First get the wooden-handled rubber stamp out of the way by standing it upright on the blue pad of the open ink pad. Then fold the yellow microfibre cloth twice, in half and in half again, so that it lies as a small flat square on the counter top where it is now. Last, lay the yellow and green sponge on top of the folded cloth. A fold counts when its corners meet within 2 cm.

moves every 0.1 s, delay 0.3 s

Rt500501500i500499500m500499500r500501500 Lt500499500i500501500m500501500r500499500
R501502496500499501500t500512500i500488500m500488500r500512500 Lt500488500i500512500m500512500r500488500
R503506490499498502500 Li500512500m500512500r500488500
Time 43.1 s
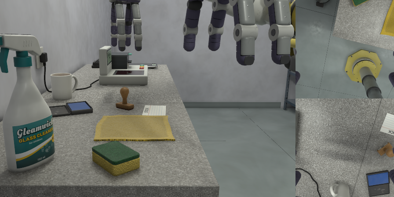C514 R479518552500600500520500402202t529383735i529616735m471616735r471384735e554453642 L535509392500600500480500598202t529617735i529383734m471383734r471617734e629402325

R507512480499496504500t500510500i500489500m500489500r500511500 Lt500489500i500511500m500511500r500489500
R510517471498493505500t500506499i500490499m500490499r500510499 Lt500494500i500511500m500511500r500489500
R513520463497491506500t500505500i500489500m500489500r500511500e497506498 Lt500495500i500511500m500511500r500489500
R514522460497491507500t500506500i500489500m500489500r500511500 Lt500495500i500511500m500511500r500489500
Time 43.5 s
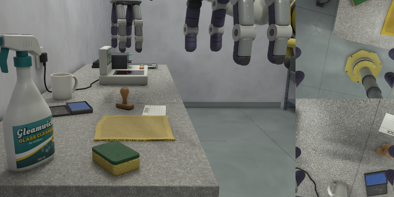C514 R480519551499600499522500402187t529393735i529606735m471606735r471394735e554454642 L535509392500600500480500598188t529607735i529393735m471393735r471607735e629402325

R515522458496491508500t500507500i500489500m500489500r500512500 Lt500493500i500511500m500511500r500489500
R515524457496490508500t500508500i500489500m500489500r500511500 Lt500492500i500511500m500511500r500489500
R514523459496490507500t500508500i500489500m500489500r500511500e494509493 Lt500492500i500511500m500511500r500489500
R513521463496491506500t500509500i500489500m500489500r500512500e495508494 Lt500492500i500511500m500511500r500489500
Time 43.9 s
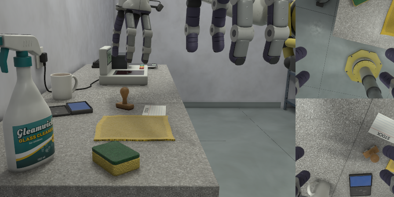C514 R485528534489599496534500406165t529402735i529593735m471593735r471407735e552456640 L535509392500600500479500598166t529599735i529407735m471407735r471593735e629402324

R510516470496493505500t500509500i500489500m500489500r500512500e496508496 Lt500492500i500511500m500511500r500489500
R508512478496495504500t500509500i500489500m500489500r500512500e497508498 Lt500491500i500512500m500512500r500488500
R504506488497497502500t500509500i500488500m500488500r500512500 Lt500491500i500512500m500512500r500488500
Rt500509500i500488500m500488500r500512500 Lt500490500i500512500m500512500r500488500
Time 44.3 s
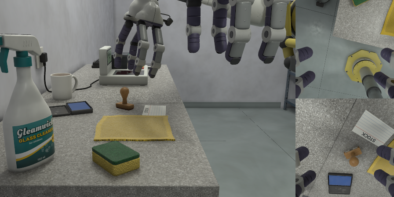C514 R489537519481598491545501411144t529411735i529581735m471581735r471419735e549459636 L535509392500600500480500598145t529589735i529419735m471419735r471581735e629402325

Rt500510500i500488500m500488500r500512500 Lt500490500i500512500m500512500r500488500
Rt500510500i500488500m500488500r500512500 Lt500490500i500512500m500512500r500488500
Rt500510500i500488500m500488500r500512500 Lt500491500i500512500m500512500r500488500
Rt500511500i500488500m500488500r500512500 Lt500489500i500512500m500512500r500488500
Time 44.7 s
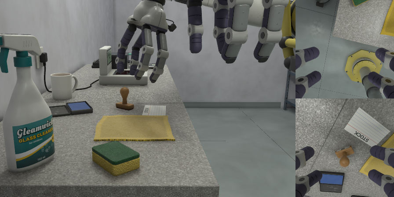C514 R491540513477597488549500413115t529424735i529565735m471565735r471436735e548461635 L535509392500600500480500598116t529576735i529435735m471435735r471565735e629402325

Rt500512500i500488500m500488500r500512500 Lt500488500i500512500m500512500r500488500
Rt500512500i500488500m500488500r500512500 Lt500488500i500512500m500512500r500488500
Rt500512500i500489500m500489500r500506500 Lt500488500i500512500m500512500r500488500
Rt500512500i500494500m500494500r500506500 Lt500488500i500513500m500513500r500487500
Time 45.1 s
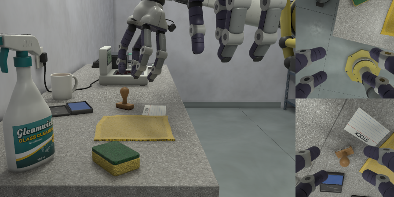C514 R491540513477597487549500413088t529437735i529551735m471551735r471450735e548462636 L535509392500600500480500598089t529564735i529449735m471449735r471551735e629402324

Rt500512500i500496500m500496500 Lt500487500i500512500m500512500r500487500
Rt500502499i500496499m500496499r500504499 Lt500487500i500513500m500513500r500487500
Rt500507498i500486497m500486497r500514497 Lt500487500i500506500m500506500r500494500
Rt500502500i500498500m500498500r500502500 Lt500487500i500506500m500506500r500494500
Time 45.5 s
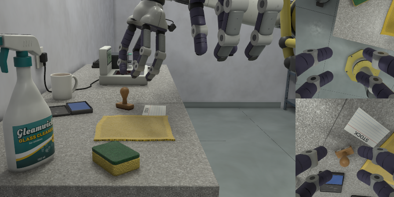C514 R491540513478597487549500413062t529453735i529540735m471540735r471459735e548462636 L535509392500600500480500598059t529548735i529463735m471463735r471537735e629402325

Rt500510499i500491498m500491498r500509498 Lt500487500
Rt500502501i500508501m500508501r500493501 Lt500495498i500510497m500510497r500490497
R499504499t500503501i500503501m500503501r500497501 Lt500495500i500502500m500502500r500499500
R498510499t500499501i500502501m500502501r500499501 Lt500498500
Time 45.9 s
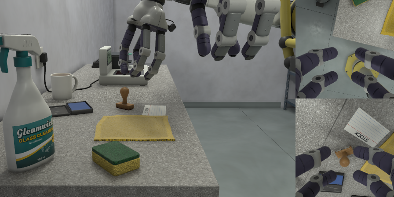C514 R491540513478597487549500413047t529459734i529532733m471532733r471468733e548462636 L535509392500600500480500598033t529531735i529473735m471473735r471527735e629402325

R496518498t500503499i500494499m500494499r500506499
R494524497t500502500i500498500m500498500r500502500
R494527497i500502500m500502500r500497500 Li500499500m500499500
R494526497i500504501m500504501r500496501e496511497
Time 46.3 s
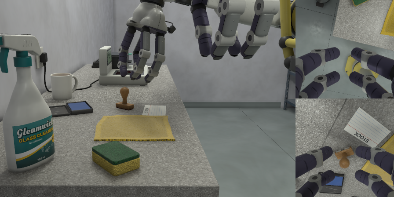C514 R491542513478597487549500413047t529462735i529535734m471535734r471466734e548463635 L535509392500600500480500598023t529525735i529476734m471476734r471524735e629402325

R495520498r500497501e497508497
R496516498e498506498
R498512499
R499505499
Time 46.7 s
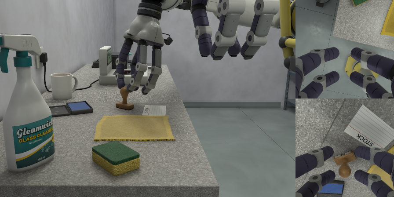C514 R488553511478597487549500413045t529464735i529535734m471535734r471465734e546468634 L535509392500600500480500598024t529525735i529475735m471475735r471525735e629402325

hold
hold
hold
Rt500505500i500495500m500495500r500505500
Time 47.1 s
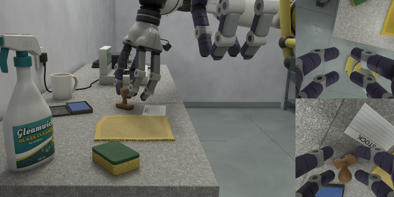C514 R487557511478597487549500413045t529464735i529535734m471535734r471464735e545470633 L535509392500600500480500598024t529525735i529475735m471475735r471525735e629402325

hold
Rt500505500r500505500
Rt500505500i500495500m500495500r500505500
Rt500505500i500496500m500496500r500505500
Rt500505500i500496500m500496500r500505500
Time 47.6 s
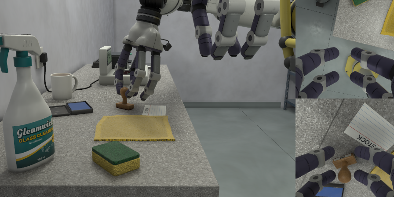C514 R487557511478597487549500413038t529468735i529532734m471532734r471467735e545470633 L535509392500600500480500598024t529525735i529475735m471475735r471525735e629402324

Rt500505500i500495500m500495500r500505500
Rt500505500m500501500r500501500
Rt500505500i500496500m500501500
Rt500505500i500495500m500501500r500500499
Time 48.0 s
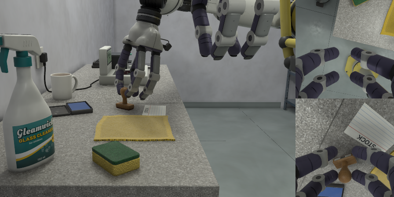C514 R487557511478597487549500413027t529474735i529527734m471528734r471472735e545470633 L535509392500600500480500598024t529525735i529475735m471475735r471525735e629402325

Rt500505500
Rt500505500i500495500
Rt500505500i500495500
Rt500505500i500495500
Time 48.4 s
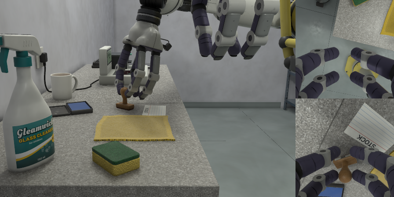C514 R487557511477597487549500413018t529479735i529523734m471529735r471473735e545470633 L535509392500600500480500598024t529525735i529475735m471475735r471525735e629402325

Rt500505500i500495500
Rt500505500i500495500
Rt500503500i500495500
Ri500495500
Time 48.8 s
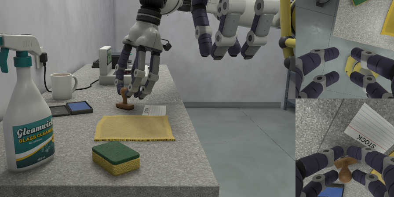C514 R487557511478597487549500413004t529487735i529517734m471529735r471473735e545470633 L535509392500600500480500598024t529525735i529475735m471475735r471525735e629402325

Rt500503498i500495497m500494498r500505498
Ri500497498r500504499
Ri500496498r500505499
Rt500503499
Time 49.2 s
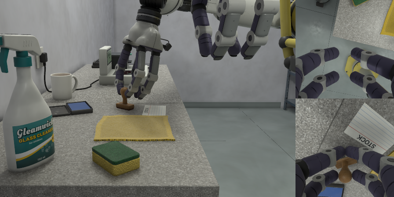C514 R487557511478597487549500413000t529490735i529512735m471529735r471473735e545470633 L535509392500600500480500598024t529525735i529475735m471475735r471525735e629402325

hold
hold
hold
Ri500497498
hold
Rt500502499
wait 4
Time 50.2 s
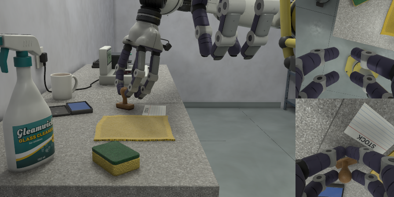C514 R487557511478597487549500413000t529490734i529513734m471527734r471474734e545470633 L535509392500600500480500598024t529525735i529475735m471475735r471525735e629402325

Ri500497499
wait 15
Rt500501499
hold
hold
hold
hold
hold
R500491500500502500500
R499482500500504500500
R495472498500507500500
R489471497501509499500
R475479494501511499500e496485479
R461489492500512500500
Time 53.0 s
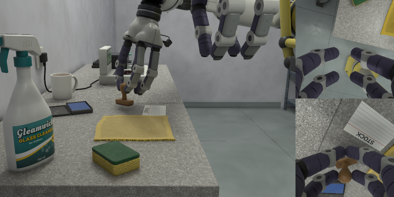C514 R487552511477596488546500411000t529490734i529513734m471527734r471473735e545468633 L535509392500600500480500598024t529525735i529475735m471475735r471525735e629402325

R453498489500512500500
R448501489500512501500
R447501489501512502500e490503461
R450501489501512503500e492501461
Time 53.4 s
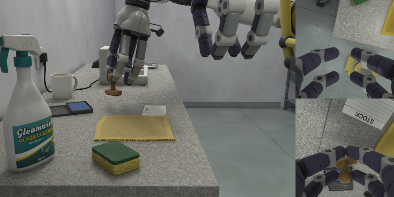C514 R475544508477597492531499405000t529490734i529513734m471527734r471474735e544463625 L535509392500600500479500598024t529525735i529475735m471475735r471525735e629402325

R460505491500509503500t500502500e494502469
R473512495500506503500
R486517499t500502499
R495518500t500502499
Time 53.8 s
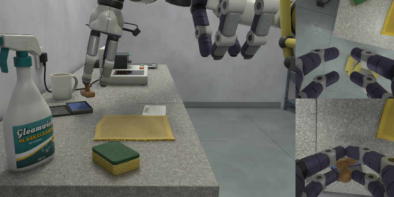C514 R454545504478597496515500401000t529490734i529513734m471527734r471474735e539465608 L535509392500600499480501598024t529525735i529475735m471475735r471525735e629402325

R500512500500500503500
hold
R500500500
hold
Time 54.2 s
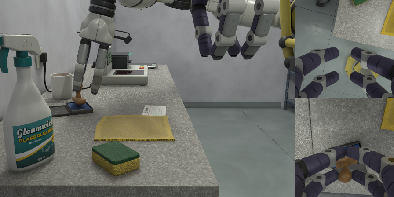C514 R449550504477597497511500401000t529490734i529513734m471527734r471474735e537469602 L535509392500600500480500598024t529525735i529475735m471475735r471525735e629402325

hold
hold
hold
hold
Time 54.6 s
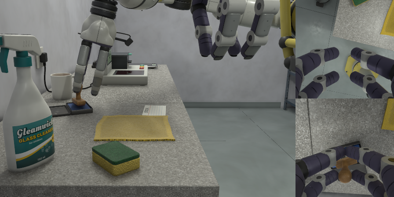C514 R449551503475597497511500401000t529490734i529513734m471527734r471474735e537469603 L535509392500600500479500598024t529525735i529475735m471475735r471525735e629402324

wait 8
R500502500
R500504500
R500505500
R500505500500501501500
R501505500
R501504500
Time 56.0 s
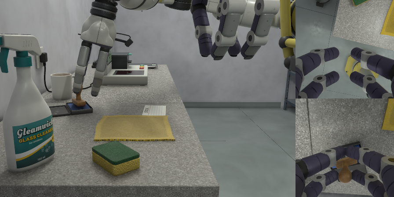C514 R449552503475597497511500401000t529490734i529513734m471527734r471474735e537470603 L535509392500600500480500598024t529525735i529475735m471475735r471525735e629402325

R500500500
hold
hold
hold
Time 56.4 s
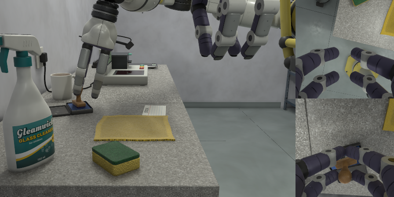C514 R449554503474596498510500401000t529490734i529513734m471527734r471474734e537470603 L535509392500600500480500598024t529525735i529475735m471475735r471525735e629402324

hold
hold
hold
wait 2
Rt500501499i500498499
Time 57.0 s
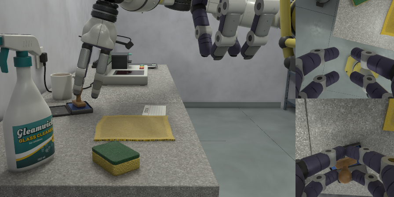C514 R449554503474597498510500401000t529490734i529513734m471527734r471474735e537470603 L535509392500600500480500598024t529525735i529475735m471475735r471525735e629402325

Rt500494500i500504500m500499500r500501499
Rt500482501i500515501m500504501r500496500
Rt500483500i500521501m500507500r500493500
Rt500481500m500507500r500493500
Rt500490500i500510500
Rm500502500r500498500
hold
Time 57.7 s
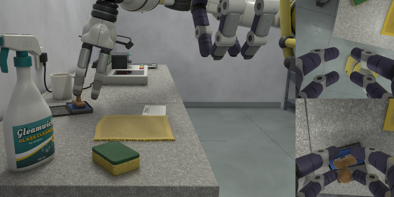C514 R449554503474597498510500401029t529474734i529528735m471531734r471469735e537470603 L535509392500600500480500598024t529525735i529475735m471475735r471525735e629402325

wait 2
R500499500500499500500 L499501501
R501495501500497500500i500499500 L497503503500497500500e494502500
R502490501501493499500 L493506507500494500500e488504500
R504483501501489498500 L489510511500490500500e481506501
